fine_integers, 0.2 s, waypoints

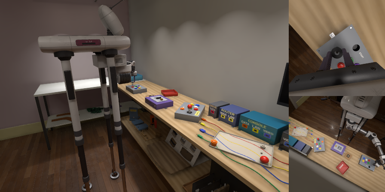R 561 595 103, 5 12 -99, 92 -40 -1, 34. Base. Camera -169 -1183 525, 42 85 -31, 89 -45 -3
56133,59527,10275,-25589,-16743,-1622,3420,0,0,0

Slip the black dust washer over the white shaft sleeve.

56119,59535,10168,-25593,-16750,-1619,2660,-1,-10,-1
